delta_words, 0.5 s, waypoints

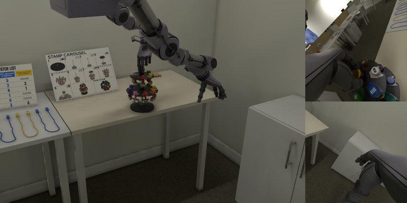R 283 617 1436, 0 100 0, 87 0 49, 96, tips 15 -12 123, 26 105 124, 5 106 125, -16 106 122, -40 102 103. L -56 564 1725, 1 100 1, 14 -1 99, 24, tips 15 -27 124, 22 -67 125, 5 -67 125, -12 -43 56, -28 -40 51. Base. Camera 1608, 0 41 91, 100 -1 0

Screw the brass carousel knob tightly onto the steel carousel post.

R right 0 tipaway 0 L up 2 cw 3 tipleft 1 open 5t501503500i500496500m500496500r500500500l500500500 B500500500
